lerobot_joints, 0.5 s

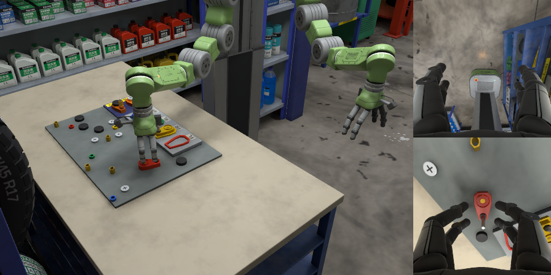R joints 61 10 53 44 129 136 -93, 326 -634 64, 0 0 -100, -94 33 0, 47, tips 18 -32 147, 18 31 146, -18 32 147, -18 -32 147. L joints -15 32 18 62 121 147 -134, 601 57 76, 0 0 -100, 0 -100 0, 126, tips 18 74 147, 18 -74 147, -18 -74 147, -18 74 147. Torso joints 744. Base. Camera 1335 -1005 826, -72 42 -55, 51 86 -1
{"right_j1.pos": 60.8, "right_j2.pos": 10.0, "right_j3.pos": 53.0, "right_j4.pos": 44.3, "right_j5.pos": 128.8, "right_j6.pos": 136.3, "right_j7.pos": -93.0, "right_grip.pos": 37, "right_thumb_x.pos": 18.3, "right_thumb_y.pos": -31.7, "right_thumb_z.pos": 146.8, "right_index_x.pos": 18.4, "right_index_y.pos": 31.5, "right_index_z.pos": 146.4, "right_middle_x.pos": -18.4, "right_middle_y.pos": 31.9, "right_middle_z.pos": 147.0, "right_ring_x.pos": -18.4, "right_ring_y.pos": -32.3, "right_ring_z.pos": 146.8, "left_j1.pos": -15.0, "left_j2.pos": 32.0, "left_j3.pos": 17.9, "left_j4.pos": 62.3, "left_j5.pos": 120.9, "left_j6.pos": 146.7, "left_j7.pos": -134.2, "left_grip.pos": 100, "left_thumb_x.pos": 18.4, "left_thumb_y.pos": 74.0, "left_thumb_z.pos": 146.6, "left_index_x.pos": 18.4, "left_index_y.pos": -74.1, "left_index_z.pos": 146.5, "left_middle_x.pos": -18.4, "left_middle_y.pos": -74.1, "left_middle_z.pos": 146.5, "left_ring_x.pos": -18.4, "left_ring_y.pos": 74.1, "left_ring_z.pos": 146.5, "t1.pos": 744.0, "forward.pos": 0.0, "left.pos": 0.0, "turn_left.pos": 0.0}

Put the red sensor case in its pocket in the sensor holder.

{"right_j1.pos": 60.8, "right_j2.pos": 10.8, "right_j3.pos": 47.2, "right_j4.pos": 45.8, "right_j5.pos": 133.0, "right_j6.pos": 130.1, "right_j7.pos": -88.7, "right_grip.pos": 32, "right_thumb_x.pos": 18.3, "right_thumb_y.pos": -25.7, "right_thumb_z.pos": 146.8, "right_index_x.pos": 18.4, "right_index_y.pos": 26.5, "right_index_z.pos": 146.4, "right_middle_x.pos": -18.4, "right_middle_y.pos": 25.9, "right_middle_z.pos": 147.0, "right_ring_x.pos": -18.4, "right_ring_y.pos": -26.3, "right_ring_z.pos": 146.8, "left_j1.pos": -15.0, "left_j2.pos": 32.0, "left_j3.pos": 17.9, "left_j4.pos": 62.3, "left_j5.pos": 120.8, "left_j6.pos": 146.8, "left_j7.pos": -134.2, "left_grip.pos": 100, "left_thumb_x.pos": 18.4, "left_thumb_y.pos": 74.0, "left_thumb_z.pos": 146.6, "left_index_x.pos": 18.4, "left_index_y.pos": -74.1, "left_index_z.pos": 146.5, "left_middle_x.pos": -18.4, "left_middle_y.pos": -74.1, "left_middle_z.pos": 146.5, "left_ring_x.pos": -18.4, "left_ring_y.pos": 74.1, "left_ring_z.pos": 146.5, "t1.pos": 744.0, "forward.pos": 0.0, "left.pos": 0.1, "turn_left.pos": 0.0}
